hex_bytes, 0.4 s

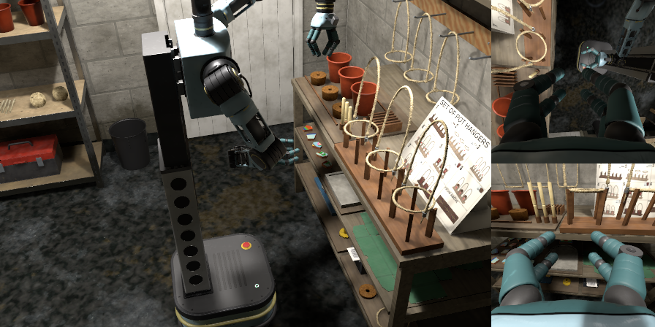R 108 1115 1605, 96 9 27, 27 0 -96, 50, tips 19 -33 131, 19 33 131, -19 33 131, -19 -33 131. L 219 746 1667, -8 96 -27, -94 -17 -29, 24, tips 19 20 131, 19 -20 131, -19 -20 131, -19 20 131. Base. Camera 1931, -4 59 81, 100 7 0

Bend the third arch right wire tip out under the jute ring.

80B8167DB80180B8068DF80080080080080080080080080080080080081D83D7FB8077FB801C8380080080080080080080080080080080080094D8CE7A1
